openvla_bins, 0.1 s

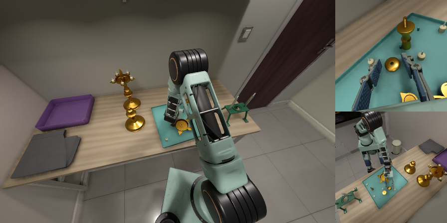R 87 -21 902, 24 -19 95, 95 25 -19, 55. Base. Camera 1504, 0 -62 -78

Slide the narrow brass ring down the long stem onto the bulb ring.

128 129 128 128 128 128 28 128 128 128
